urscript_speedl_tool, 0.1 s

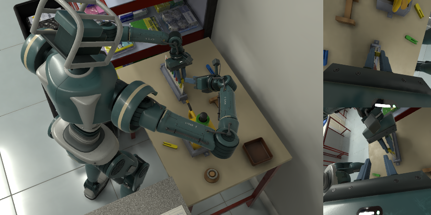R 149 1352 963, -60 59 54, 80 39 46, 36. L 115 1465 1042, 19 90 -39, -90 0 -43, 15. Base. Camera 1596, 1 86 52, 100 -1 0

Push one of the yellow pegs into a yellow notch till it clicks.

speedl(in_tool([0.000, 0.000, 0.000, 0.00, 0.00, 0.00]), a=5) # right
rq_move(172) # right
speedl(in_tool([0.004, -0.001, -0.009, 0.00, 0.00, 0.00]), a=5) # left
rq_move(255) # left
set_base([0.000, 0.000, 0.00])
